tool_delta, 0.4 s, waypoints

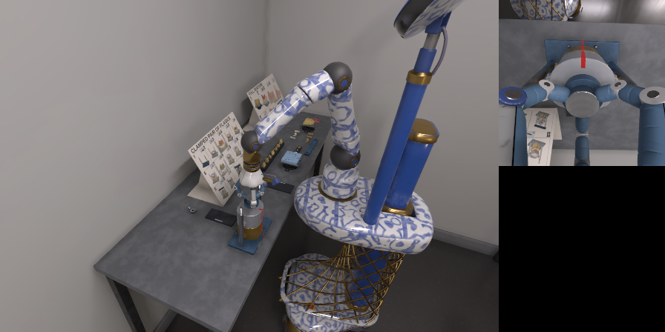R 8 722 800, -1 100 0, -80 -1 -60, 33, tips 0 -25 133, 22 13 132, -20 12 132. Base. Camera 902, 0 58 82, 100 0 0

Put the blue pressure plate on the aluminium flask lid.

R498500504500500500485t500516489i481486485m517490489 B500500500
